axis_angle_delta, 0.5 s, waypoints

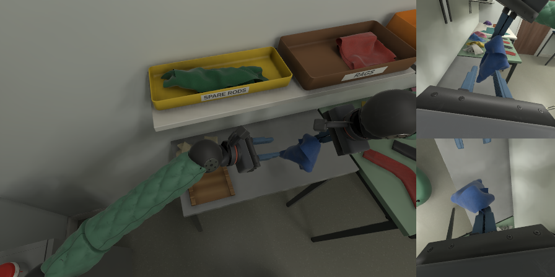R 636 -149 269, 35 0 -94, 94 2 35, 2. L 653 -19 238, 6 -96 -28, -99 -2 -13, 37. Base. Camera 417 211 748, 52 -9 -85, -21 -98 -3

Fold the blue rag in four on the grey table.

right position: 0.0 0.0 -0.7; rotation: -0.34 -0.91 0.25 0.1; gripper: 0.0
left position: 0.4 -1.8 -0.4; rotation: -0.14 -0.96 -0.23 19.0; gripper: 3.4
base: 0.0 0.0 0.0
